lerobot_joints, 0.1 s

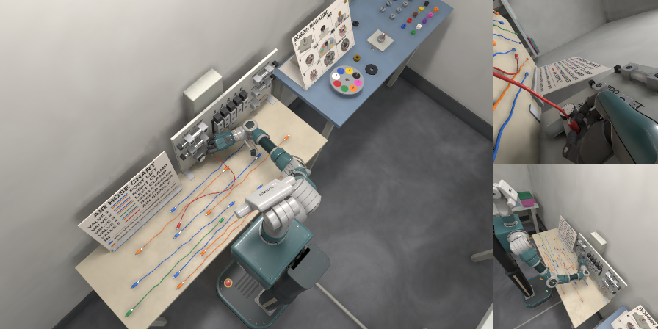R joints 17 30 -8 58 118 -75 -127, 555 -206 86, 52 56 -65, -2 76 65, 7, tips 21 31 107, 19 60 107, 6 45 63, -10 43 56, -22 42 51. Torso joints 783. Base. Camera -30 269 1702, 23 -31 -92, -73 -68 4
{"j1.pos": 17.4, "j2.pos": 30.1, "j3.pos": -7.7, "j4.pos": 57.8, "j5.pos": 118.1, "j6.pos": -74.8, "j7.pos": -126.7, "grip.pos": 7, "thumb_x.pos": 20.8, "thumb_y.pos": 30.8, "thumb_z.pos": 106.7, "index_x.pos": 18.6, "index_y.pos": 59.9, "index_z.pos": 107.4, "middle_x.pos": 6.2, "middle_y.pos": 44.8, "middle_z.pos": 62.6, "ring_x.pos": -10.4, "ring_y.pos": 42.8, "ring_z.pos": 56.0, "little_x.pos": -21.9, "little_y.pos": 41.7, "little_z.pos": 51.0, "t1.pos": 782.9, "forward.pos": 0.0, "left.pos": 0.0, "turn_left.pos": 0.0}

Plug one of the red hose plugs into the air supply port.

{"j1.pos": 15.6, "j2.pos": 31.3, "j3.pos": -6.9, "j4.pos": 60.7, "j5.pos": 118.6, "j6.pos": -74.7, "j7.pos": -125.3, "grip.pos": 11, "thumb_x.pos": 19.4, "thumb_y.pos": 28.8, "thumb_z.pos": 106.4, "index_x.pos": 17.7, "index_y.pos": 64.8, "index_z.pos": 107.3, "middle_x.pos": 6.3, "middle_y.pos": 43.2, "middle_z.pos": 69.3, "ring_x.pos": -10.4, "ring_y.pos": 41.2, "ring_z.pos": 60.0, "little_x.pos": -22.0, "little_y.pos": 41.1, "little_z.pos": 54.1, "t1.pos": 782.9, "forward.pos": -0.1, "left.pos": 0.0, "turn_left.pos": 0.0}
